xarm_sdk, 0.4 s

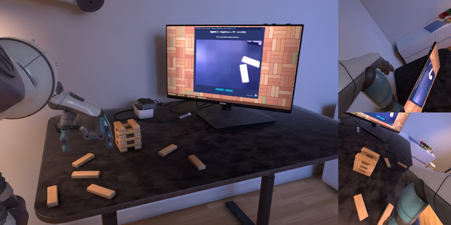R 293 -198 93, 0 1 -100, 94 -33 0, 66, tips 21 -1 153, 21 117 155, 9 54 93. L 814 33 600, 0 0 -100, -100 0 0, 119, tips 21 14 152, 30 -130 154, 6 -130 154. Camera 142 -918 424, 47 82 -32, 86 -50 -1
right.set_servo_cartesian([293.0, -198.3, 93.1, -179.7, -0.5, 70.8])
right.set_gripper_position(472)
right.move_thumb(21.2, -1.1, 153.0)
right.move_index(21.4, 116.9, 154.9)
right.move_middle(8.9, 53.8, 92.6)
left.set_servo_cartesian([813.6, 32.7, 599.6, 179.8, -0.1, -90.1])
left.set_gripper_position(850)
left.move_thumb(21.4, 13.5, 151.9)
left.move_index(29.9, -129.6, 153.6)
left.move_middle(5.8, -130.1, 154.5)

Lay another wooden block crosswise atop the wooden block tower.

right.set_servo_cartesian([278.6, -210.1, 40.1, -180.0, 0.5, 60.6])
right.set_gripper_position(475)
right.move_thumb(21.3, -1.0, 153.1)
right.move_index(21.4, 117.0, 154.9)
right.move_middle(8.9, 53.8, 92.7)
left.set_servo_cartesian([814.0, 32.8, 599.3, 179.8, -0.1, -90.1])
left.move_thumb(21.3, 13.5, 151.9)
